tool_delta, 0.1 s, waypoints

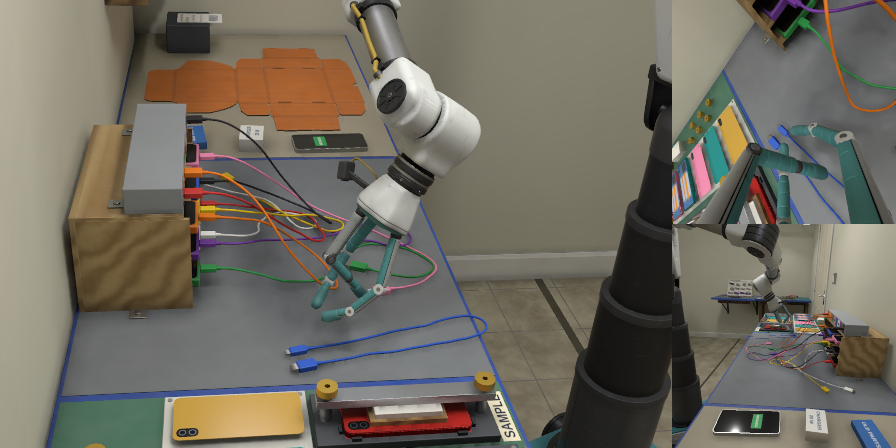R 11 684 954, -52 82 -24, 74 57 35, 46, tips 0 53 154, 15 9 200, -15 9 200. Base. Camera 1596, 3 50 86, 100 -5 0

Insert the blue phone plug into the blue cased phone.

R496499515500500500499t500500500i500500500m500500500 B501500500
